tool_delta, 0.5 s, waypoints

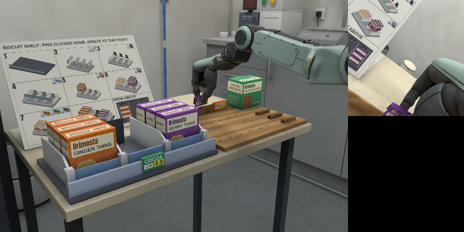R 85 272 1045, -15 97 19, -58 -24 78, 0, tips 20 43 148, 22 67 150, 8 52 82, -13 48 73. Base. Camera 1151, 0 31 95, 100 1 0

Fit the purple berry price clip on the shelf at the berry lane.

R580433431500500500501t501507498i501494498m500500495r500501496 B500500500
